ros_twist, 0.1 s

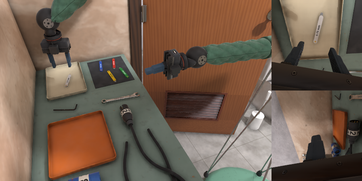R 381 425 171, 0 100 -7, 10 -7 -99, 0. L 657 741 113, 0 0 -100, -28 -96 0, 60. Camera -216 677 612, 73 -24 -64, -34 -94 -3

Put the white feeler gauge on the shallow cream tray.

right_twist: {linear: {x: 0.000, y: 0.000, z: 0.000}, angular: {x: 0.00, y: 0.00, z: 0.00}}
right_gripper: {position: 0.000}
left_twist: {linear: {x: -0.001, y: 0.003, z: 0.006}, angular: {x: 0.00, y: 0.00, z: 0.00}}
left_gripper: {position: 0.060}
